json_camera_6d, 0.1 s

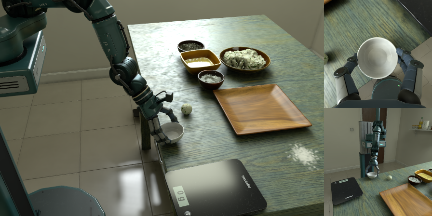R 26 70 931, 58 77 27, -38 55 -74, 75, tips 0 -46 123, 10 43 123, -10 43 123. Camera 648, 0 -80 -60
{"arm": {"position": [0.026, 0.070, 0.931], "rotation": [0.721, -0.331, -0.609, -0.376, 0.551, -0.745], "gripper": 0.075, "thumb": [0.000, -0.046, 0.123], "index": [0.010, 0.043, 0.123], "middle": [-0.010, 0.043, 0.123]}}

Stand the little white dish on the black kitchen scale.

{"arm": {"position": [0.028, 0.050, 0.911], "rotation": [0.721, -0.331, -0.609, -0.376, 0.551, -0.744], "gripper": 0.060, "thumb": [0.000, -0.032, 0.123], "index": [0.010, 0.028, 0.122], "middle": [-0.010, 0.029, 0.123]}}
